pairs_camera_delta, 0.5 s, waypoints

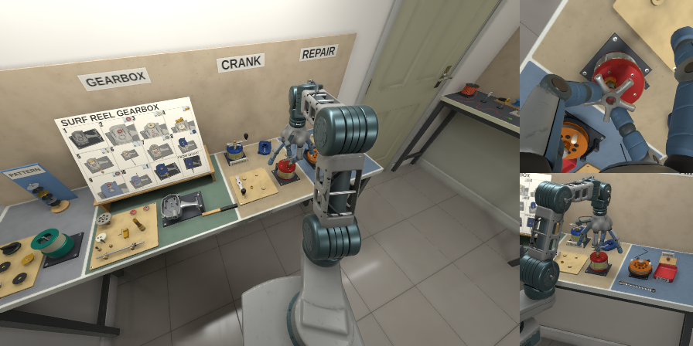R 136 -69 805, 0 69 72, -34 -68 65, 19, tips 0 -19 157, 97 0 156, 0 19 157, -96 0 156. Camera 668, 0 -69 -72

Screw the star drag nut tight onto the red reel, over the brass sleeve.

position x=+0 y=+14 z=+14 grip=-15 thumb thumb_x=+0 thumb_y=+7 thumb_z=-3 index index_x=+0 index_y=+0 index_z=+0 middle middle_x=+0 middle_y=-13 middle_z=-6 ring ring_x=-1 ring_y=+0 ring_z=+0
